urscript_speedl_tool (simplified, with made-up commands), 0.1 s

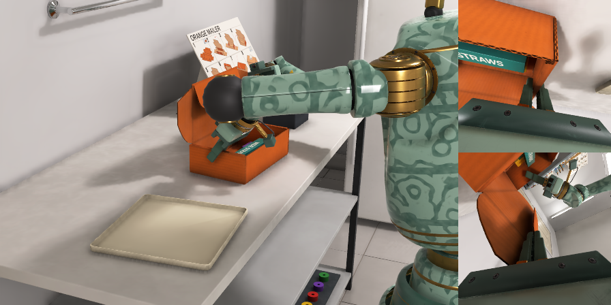R 44 446 1780, -54 -2 -84, 80 -34 -50, 2. L -31 572 1553, -50 81 31, -51 1 -86, 9. Base. Camera 632, 0 34 94, 100 -1 0

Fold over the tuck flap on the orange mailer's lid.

right: speedl(in_tool([-0.003, 0.003, 0.002, 0.00, 0.04, -0.04]), a=5)
right: rq_move(255)
left: speedl(in_tool([0.000, 0.000, 0.000, 0.00, 0.00, 0.00]), a=5)
left: rq_move(241)
set_base([0.000, 0.000, 0.00])
